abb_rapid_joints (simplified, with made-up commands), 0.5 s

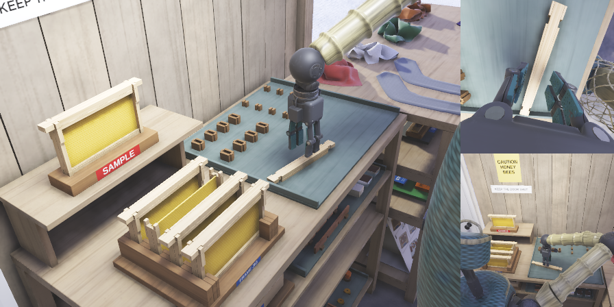R joints 133 50 40 126 -76 -64 -18, 588 -243 937, 0 -1 -100, -98 19 0, 45. Torso joints 611. Base. Camera 83 707 1614, 53 -65 -55, -80 -60 -5
MoveAbsJ [132.6,49.5,39.5,126.2,-76.4,-63.6,-17.7], v10, fine, tool0;
g_MoveTo 44.6;
Set_torso [610.7];
Set_base [0.0,0.0,0.0];

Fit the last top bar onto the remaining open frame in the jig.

MoveAbsJ [128.5,48.9,38.5,125.9,-80.6,-60.6,-15.9], v100, fine, tool0;
Set_torso [612.3];
Set_base [-0.1,0.1,0.0];
